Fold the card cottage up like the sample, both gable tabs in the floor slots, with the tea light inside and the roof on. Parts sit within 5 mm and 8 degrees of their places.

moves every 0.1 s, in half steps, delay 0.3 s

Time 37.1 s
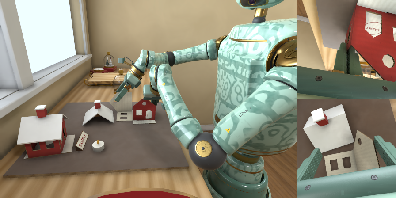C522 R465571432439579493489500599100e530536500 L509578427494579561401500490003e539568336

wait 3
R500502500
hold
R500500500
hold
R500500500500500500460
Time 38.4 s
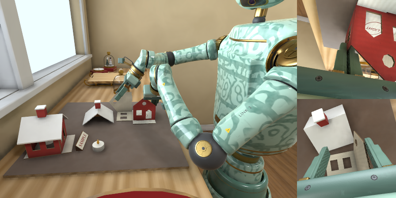C522 R464572432439579493489500599060e530536499 L509578427494579561400500490003e539568336

R488516505
R494510503
hold
hold
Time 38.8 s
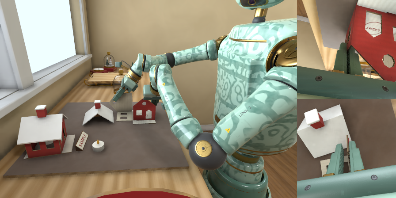C522 R461576433439579495489498599012e530538498 L509578427494579561401500490003e539568336

hold
R500500500500500500497
R500500500500500500497
R500500500500500500497
hold
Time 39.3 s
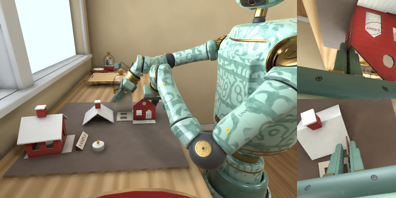C522 R460578433439579495489498599012e530538498 L509578427494579561400500490003e539568336

R500500500500500500497
hold
R504496500
R511490501500500496505
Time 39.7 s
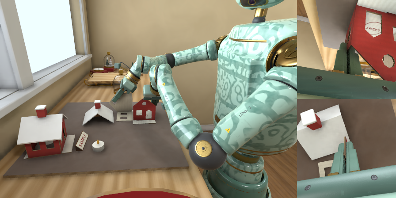C522 R460578433439579495489498599003e530538498 L509578427494579561400500490003e539568336

R524484502501500489500
R537476503502498480500
R548474504502500476500
R555476503502500476500
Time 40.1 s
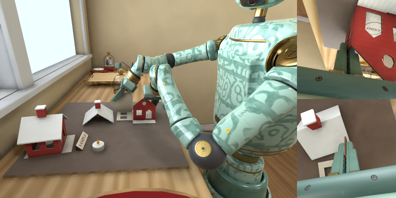C522 R461577434439579495489498599003e530538499 L509578427494579561400500490003e539568336

R562480505503498474500
R568486506504498472500
R572494506503500470500
R572504506503500470500
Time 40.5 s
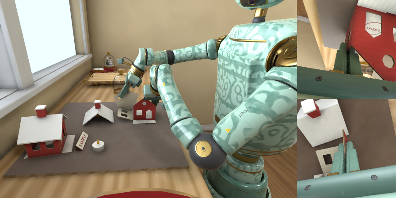C522 R469572435449586496490498599003e530533501 L509578427494579561400500490003e539568336

R570512507503498470500
R567520507503498470500
R561524506504498472500
R550526505504498477500
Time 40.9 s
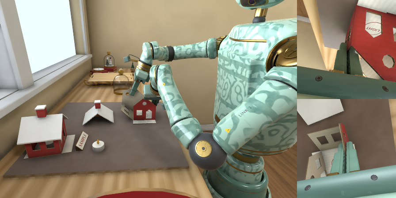C522 R483570436464593498490498599003e530528503 L509578427494579561400500491003e539568336

R537522503504498481500
R524518502503498486500
R515512502503498490500
hold
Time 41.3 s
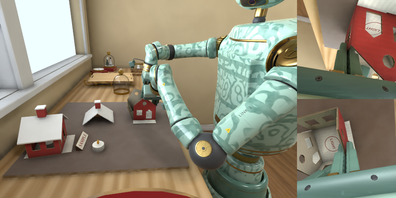C522 R495574438480598499490499599003e531527505 L509578427494579561400500491003e539568336

hold
hold
R510510503500500496500
R518518505
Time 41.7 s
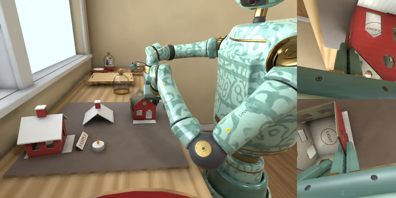C522 R498576438485599500489499599003e531527506 L509578427494579561400500491003e539568336

R515518506
R510512503
R506508501
R503506499
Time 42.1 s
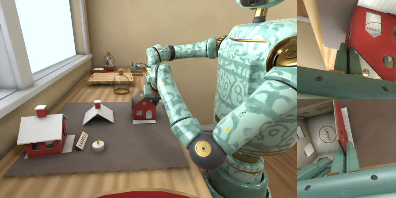C522 R501578438486599499489499599003e531528507 L509578427494579561400500491003e539568336

R504506497
R502504497
R502504497
R502504497
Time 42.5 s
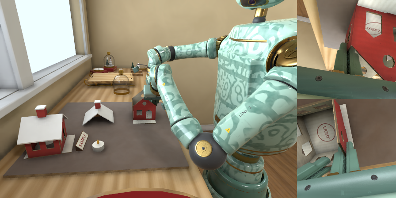C522 R502579438486599500489499599003e532529507 L509578427494579561400500491003e539568336

R502508497
R503510499
R502514501
R500516500
hold
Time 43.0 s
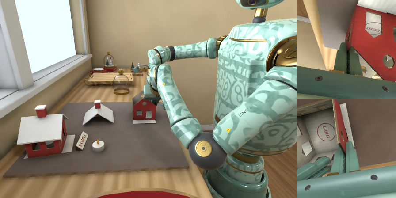C522 R502579438486599500490499599003e532529506 L509578427494579561400500491003e539568336

hold
R500516500501500498512 L497506501500500500512
hold
hold
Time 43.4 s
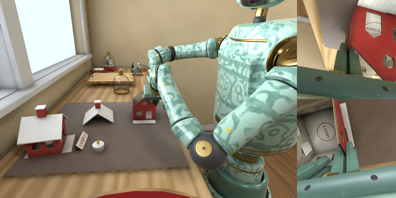C522 R502580438486599500490499599003e532529507 L509578427494579561400500491003e539568336

hold
R504484500 L504482489
R506458501 L505452471
R509430500 L497422457498494499500
